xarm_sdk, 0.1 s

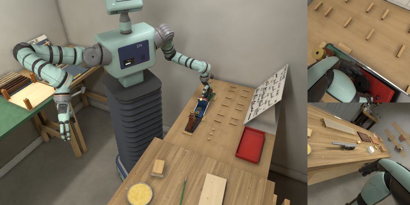R 396 -467 420, 0 0 -100, 87 -50 0, 81, tips 13 -10 103, 18 89 104, 3 90 105. L 214 430 75, 38 -60 -71, 8 -74 67, 38, tips 13 -14 104, 20 -64 105, 5 -65 105. Base. Camera 1144 -491 1081, -68 37 -63, 51 86 -5
right.set_servo_cartesian([395.7, -466.6, 420.3, 179.9, -0.4, 60.2])
right.set_gripper_position(850)
right.move_thumb(12.6, -10.4, 103.3)
right.move_index(17.8, 89.0, 104.3)
right.move_middle(3.4, 89.6, 105.3)
left.set_servo_cartesian([214.4, 429.6, 75.3, 136.5, -13.3, 18.6])
left.set_gripper_position(396)
left.move_thumb(13.1, -14.0, 104.5)
left.move_index(20.1, -63.8, 105.4)
left.move_middle(5.3, -64.6, 105.0)
base.move(0.0, 0.0, 0.0)

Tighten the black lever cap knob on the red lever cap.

right.set_servo_cartesian([396.0, -465.9, 420.2, 179.9, -0.4, 60.2])
left.set_servo_cartesian([214.3, 431.0, 74.5, 135.5, 3.3, 34.8])
left.set_gripper_position(294)
left.move_thumb(13.1, -19.0, 104.5)
left.move_index(20.1, -59.2, 105.4)
left.move_middle(5.3, -59.6, 105.0)
base.move(0.0, 0.1, 0.0)
